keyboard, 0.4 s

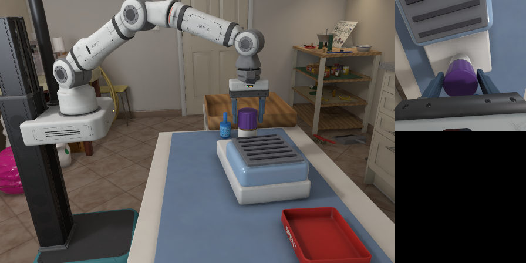R 143 303 863, 0 100 0, -100 0 1, 67. Base. Camera 444, -1 37 93, 100 4 0

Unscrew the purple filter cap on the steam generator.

> e51
